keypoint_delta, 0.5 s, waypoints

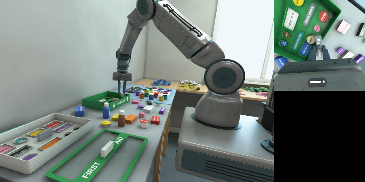R -82 205 932, 0 100 0, 97 0 26, 19. Base. Camera 1097, 1 20 98, 100 -6 0

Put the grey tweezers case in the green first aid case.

R444514594504500522493500477 B500500500
